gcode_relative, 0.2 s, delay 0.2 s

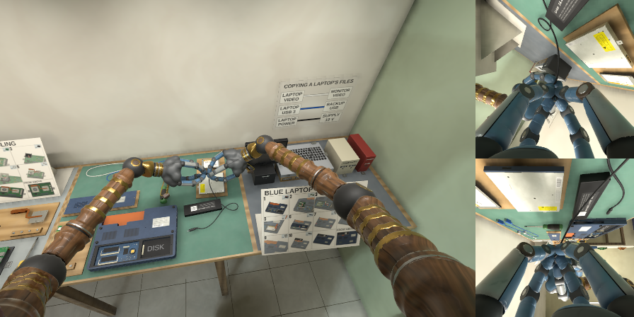R 757 120 155, -10 81 -57, -75 32 58, 8, tips 0 -13 179, 14 0 179, 0 14 180, -14 0 179. L 745 163 172, 26 -85 -46, 2 48 -88, 5, tips 0 13 177, 13 0 177, 0 -12 176, -12 0 177. Base. Camera 118 2 952, 68 0 -73, 0 -100 0

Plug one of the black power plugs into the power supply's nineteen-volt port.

T1 G91 G1 X1.3 Y-2.3 Z-0.7 A0.0 B0.0 C0.0 S27.5
T1 M100 (thumb) 0.0 -1.8 0.0
T1 M100 (index) 5.4 0.1 -0.1
T1 M100 (middle) -1.0 4.8 -0.4
T1 M100 (ring) -5.6 0.0 -0.5
T2 G91 G1 X0.0 Y0.0 Z0.0 A0.0 B0.0 C0.0 S0.0
